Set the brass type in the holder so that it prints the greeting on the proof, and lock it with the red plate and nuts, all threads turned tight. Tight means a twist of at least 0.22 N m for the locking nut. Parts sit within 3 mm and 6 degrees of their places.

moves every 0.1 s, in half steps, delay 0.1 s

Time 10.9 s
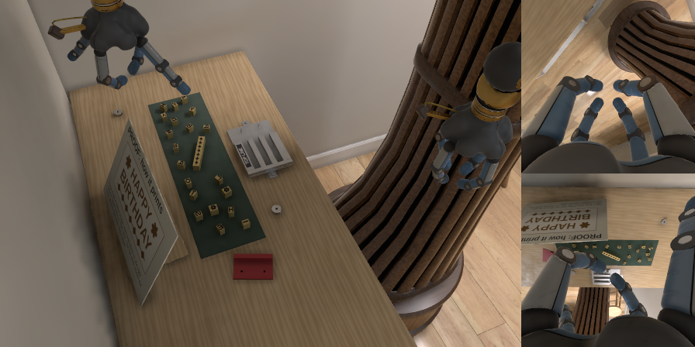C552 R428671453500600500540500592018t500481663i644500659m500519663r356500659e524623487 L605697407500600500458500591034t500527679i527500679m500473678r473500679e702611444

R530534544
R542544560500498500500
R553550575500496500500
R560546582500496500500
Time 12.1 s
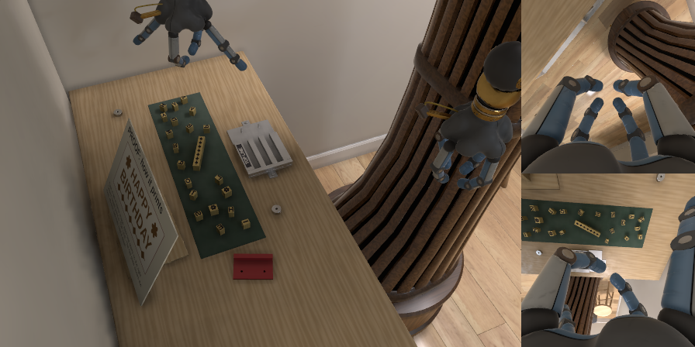C552 R456688492499600499535501594017t500481663i644500659m500519663r356500659e556641515 L605697407500600500458500591034t500527679i527500679m500473678r473500679e702612444

hold
R503498500
hold
hold
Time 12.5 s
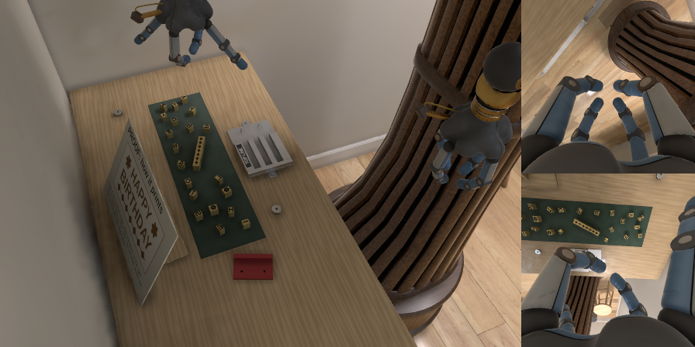C552 R456688493500600500535500594017t500481663i644500659m500519663r356500659e556641515 L605697407500600500458500591034t500527679i527500679m500473678r473500679e702612444

R504498501
R504498498
hold
R503498500
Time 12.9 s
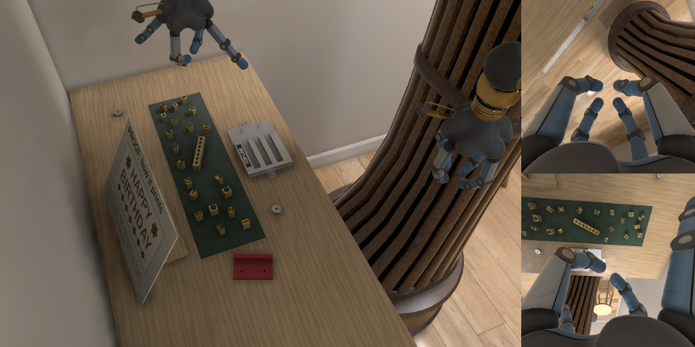C552 R457688493500600500535500594017t500481663i644500659m500519663r356500659e556641516 L605697407500600500458500591034t500527679i527500679m500473678r473500679e702611444

hold
hold
R501500501 L503502500
R501510501e499510501 L503510500e499512501
R501522501e499524501 L501522501e499524501
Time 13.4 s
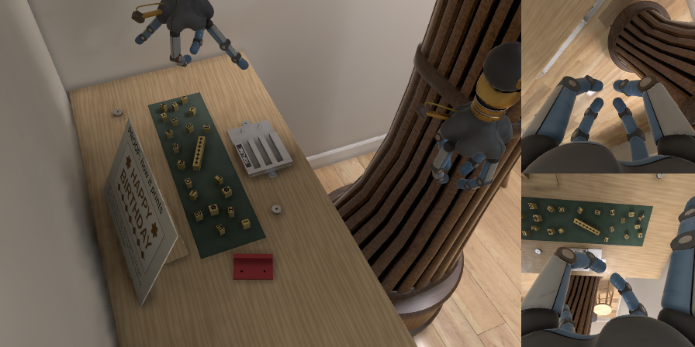C552 R457688493500600500535500594017t500481663i644500659m500519663r356500659e556641516 L605697407500600500458500591034t500527679i527500679m500473678r473500679e702612444

R501532501e499536501 L501532501e500536500
R501540501e500540500 L501542501e500540500
R503548500e501542501 L501550501e500542500
R503548500e501542501 L503548500e500542500
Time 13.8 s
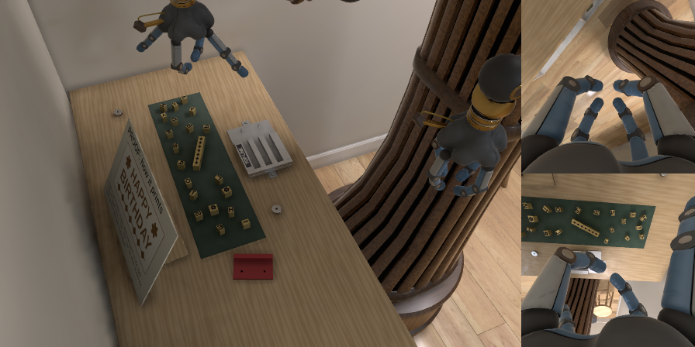C552 R457696493500600500535500594017t500481663i644500659m500519663r356500659e556651516 L605706407500600500458500591034t500527679i527500679m500473678r473500679e701621444

R503542503e500542500 L503542500e500542500
R501542501e500542500 L501542501e500542500
R501538501e499540499 L501540501e500542500
R501538501e499540499 L501540501e500540500
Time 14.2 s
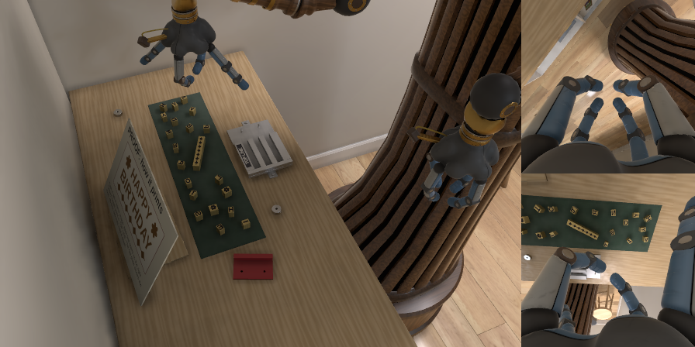C552 R457705493500600500535500594017t500481663i644500659m500519663r356500659e556658516 L605715407500600500458500591034t500527679i527500679m500473678r473500679e702628444

R503538500e500540500 L503540500e500540500
R503538500e500540500 L503538500e500540500
R503538500e499540499 L501538501e500540500
R501538501e499540499 L501540501e500540500
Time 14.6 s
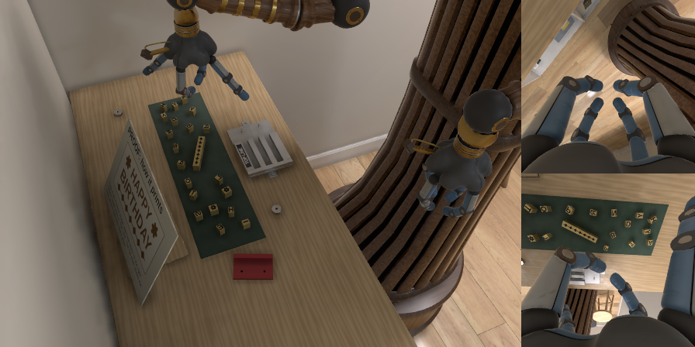C552 R457714493500600500535500594017t500481663i644500659m500519663r356500659e556666516 L605724407500600500458500591034t500527679i527500679m500473678r473500679e702637444

R501538501e497540500 L501540501e500542500
R500538500e497540500 L503540500e500542500
R503538500e499540499 L503540500e500542500
R503538500e500540500 L501540501e500542500
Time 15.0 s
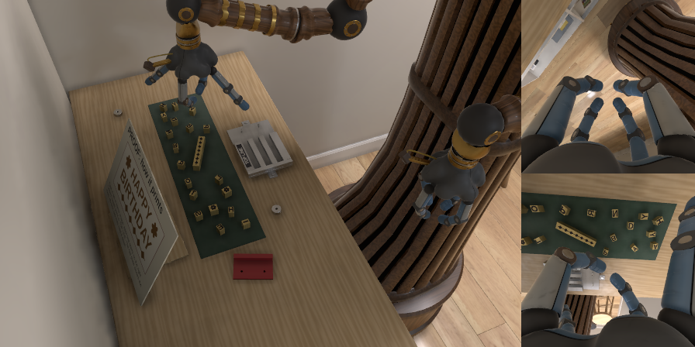C552 R457724493500600500535500594017t500481663i644500659m500519663r356500659e556678516 L606734407500600500458500591034t500527679i527500679m500473678r473500679e702648444

R501540501e500540500 L501540501e500542500
R501536501e499540499 L501536501e500540500
R501526501e496540499 L501526499e500540500
R501514501e496526499 L501514499e500526500
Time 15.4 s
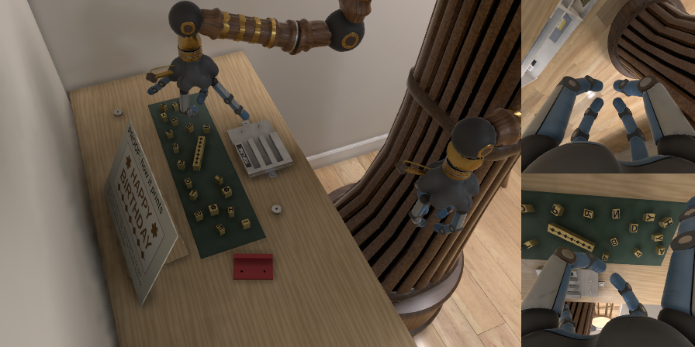C552 R457732493500600500535500594017t500481663i644500659m500519663r356500659e556687516 L605742407500600500458500591034t500527679i527500679m500473678r473500679e702657444

L501506501e500510500
hold
hold
hold
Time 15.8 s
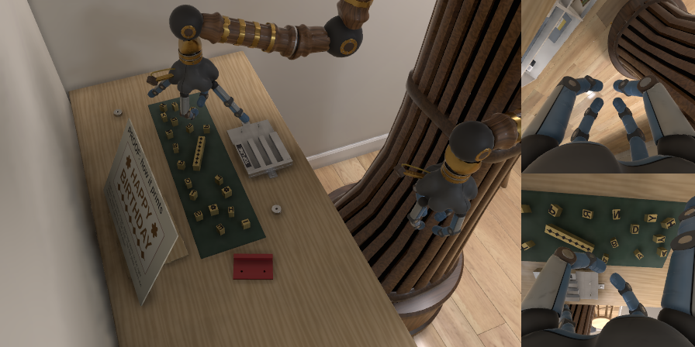C552 R457733493500600500535500594017t500481663i644500659m500519663r356500659e556688516 L605743407500600500458500591034t500527679i527500679m500473678r473500679e702658444

R505500486500484500500
R508500467500462500500
R513500441500434500500
R518500421500410500500
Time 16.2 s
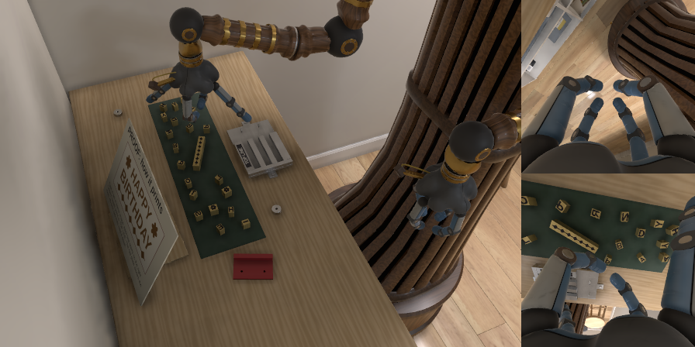C552 R458734489500600500521500598017t500481663i644500659m500519663r356500659e556688515 L605743407500600500458500591034t500527679i527500679m500473678r473500679e702658444

R521498408500396500500
R522498404499390499500
R521498403499388499500
R521500403499390501500
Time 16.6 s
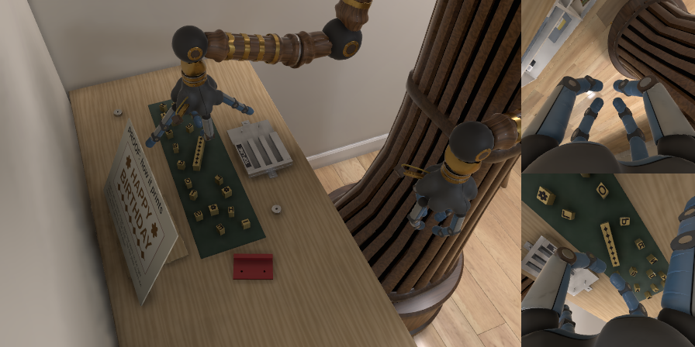C552 R462734470500600500448500585017t500481663i644500659m500519663r356500659e554687512 L605743407500600500458500591034t500527679i527500679m500473678r473500679e702658444

R521500403499390501500
R521498403499390499500
R520498407499392499500
R519498414497400500500
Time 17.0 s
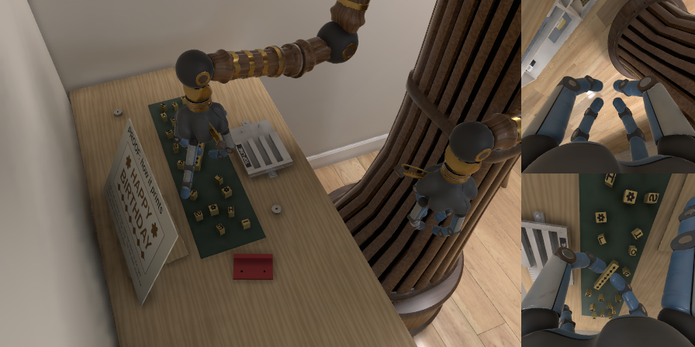C552 R466734449500600501401500517017t500481663i644500659m500519663r356500659e550685505 L605743407500600500458500591034t500527679i527500679m500473678r473500679e702658444

R516498438497426500500
R511498461499454501500
R505498483500478500500
R503498497
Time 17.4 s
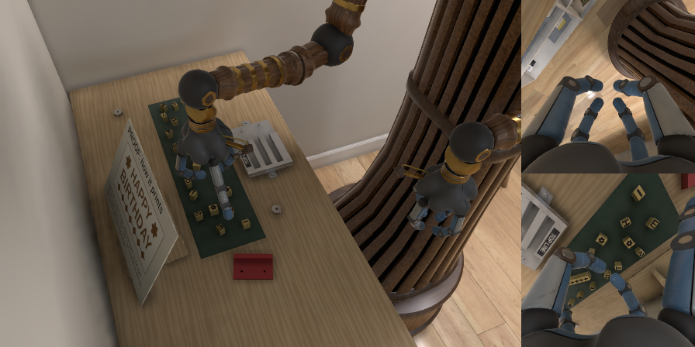C552 R469734434500600500409500459017t500481663i644500659m500519663r356500659e547683501 L605743407500600500458500591034t500527679i527500679m500473678r473500679e702658444

L501498501
R501500501497502500500
hold
R500500506500502500500
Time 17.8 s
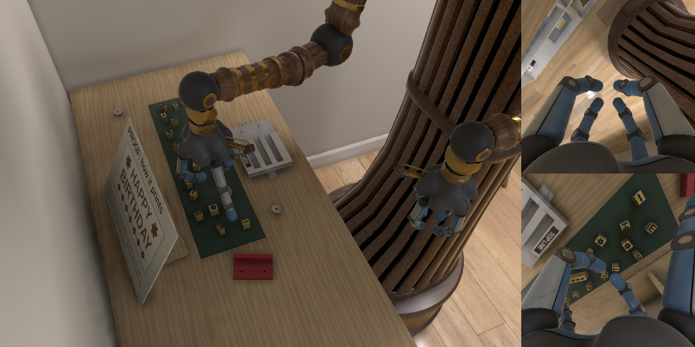C552 R469734433500600500410500457017t500481663i644500659m500519663r356500659e547683500 L605743407500600500458500591034t500527679i527500679m500473678r473500679e702658444

R494502519500508500500
R488506537500518500500
R475512569500532500500
R465516598500546500500
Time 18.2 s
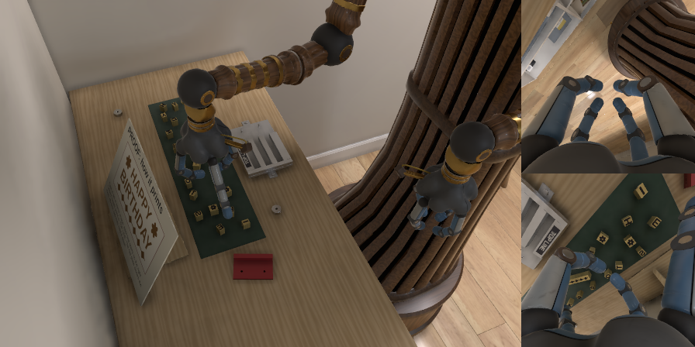C552 R468735437500600500407500463017t500481663i644500659m500519663r356500659e547683502 L606743407500600500458500591034t500527679i527500679m500473678r473500679e702658444

R460516615500554500500
R456516622500558500500
R455514624500558500500
R456510622501558501500
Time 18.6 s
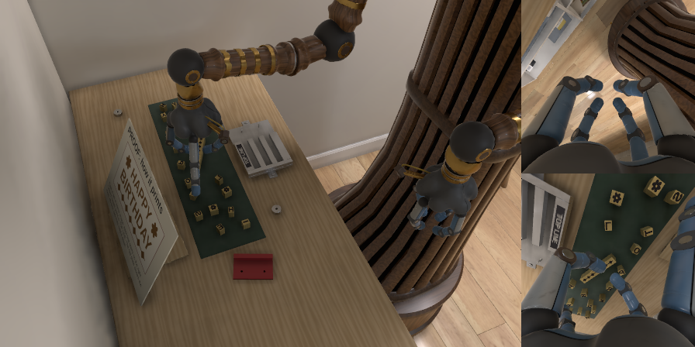C552 R458739464501600499400501508017t500481663i644500659m500519663r356500659e549686510 L605743407500600500458500591034t500527679i527500679m500473678r473500679e702658444

R456508622501560501500
R456508622501560501500
R456506622501558501500
R456502622503558500500
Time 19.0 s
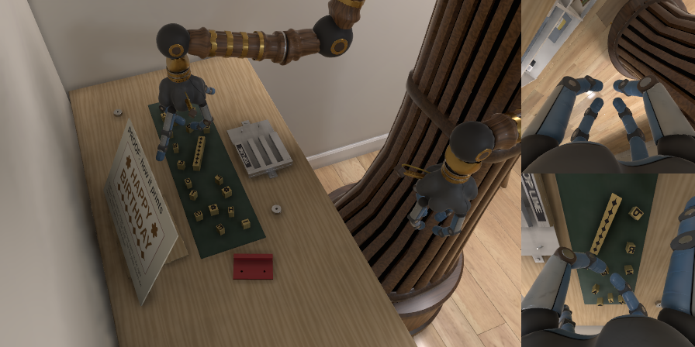C552 R449741487500600499411501546017t500481663i644500659m500519663r356500659e548686514 L605743407500600500458500591034t500527679i527500679m500473678r473500679e702658444

R459502617503556500500
R461504605501550501500
R475512575501536501500
R488516540501520501500
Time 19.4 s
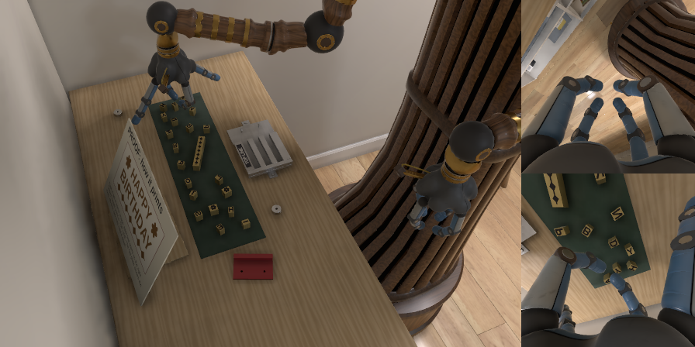C552 R439742513501600499438501579017t500481663i644500659m500519663r356500659e542684516 L605743407500600500458500591034t500527679i527500679m500473678r473500679e702658444

R496512516
hold
hold
hold
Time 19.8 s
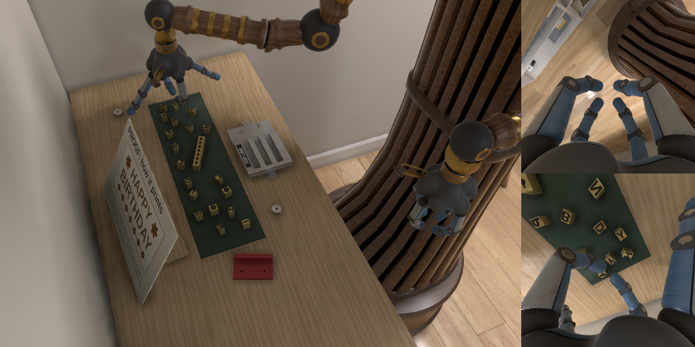C552 R437745519501600499446501584017t500481663i644500659m500519663r356500659e540684517 L605743407500600500458500591034t500527679i527500679m500473678r473500679e702658444

R501498499
hold
R500498497
R500498497
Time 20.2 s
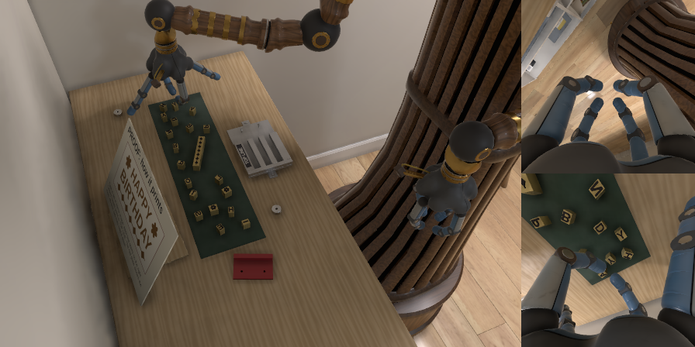C552 R437745518500600500445501584017t500481663i644500659m500519663r356500659e540684517 L605743407500600500458500591034t500527679i527500679m500473678r473500679e702658444

hold
hold
R496512496
R493526493
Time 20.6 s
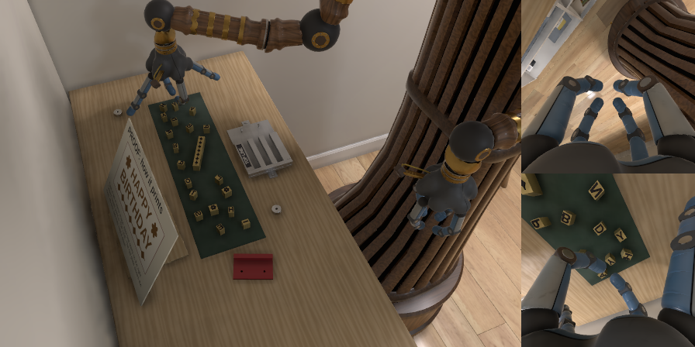C552 R436745518500600500445500584017t500481663i644500659m500519663r356500659e540684517 L605743407500600500458500591034t500527679i527500679m500473678r473500679e702658444

R495528493
R500522497
R501512499
hold
